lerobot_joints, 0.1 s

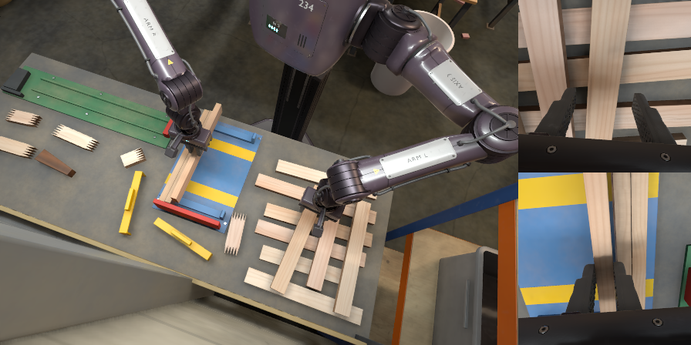R joints 105 23 -123 103 -61 7 -28, 452 -92 118, 0 0 -100, 28 -96 0, 18. L joints 100 68 -119 113 -70 -4 -37, 401 316 105, 0 -1 -100, 16 -99 1, 59. Torso joints 793. Base. Camera 699 261 933, -35 -17 -92, -57 82 6
{"right_j1.pos": 105.0, "right_j2.pos": 23.0, "right_j3.pos": -122.8, "right_j4.pos": 102.6, "right_j5.pos": -60.8, "right_j6.pos": 7.4, "right_j7.pos": -28.4, "right_grip.pos": 17, "left_j1.pos": 100.2, "left_j2.pos": 68.1, "left_j3.pos": -119.2, "left_j4.pos": 113.5, "left_j5.pos": -70.1, "left_j6.pos": -4.0, "left_j7.pos": -37.2, "left_grip.pos": 54, "t1.pos": 793.3, "forward.pos": 0.0, "left.pos": 0.0, "turn_left.pos": 0.0}

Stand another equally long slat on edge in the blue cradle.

{"right_j1.pos": 103.3, "right_j2.pos": 22.5, "right_j3.pos": -123.5, "right_j4.pos": 101.6, "right_j5.pos": -59.8, "right_j6.pos": 6.2, "right_j7.pos": -28.9, "right_grip.pos": 0, "left_j1.pos": 96.5, "left_j2.pos": 63.3, "left_j3.pos": -119.6, "left_j4.pos": 106.3, "left_j5.pos": -66.2, "left_j6.pos": -4.1, "left_j7.pos": -39.5, "left_grip.pos": 54, "t1.pos": 793.5, "forward.pos": -0.1, "left.pos": 0.0, "turn_left.pos": 0.0}
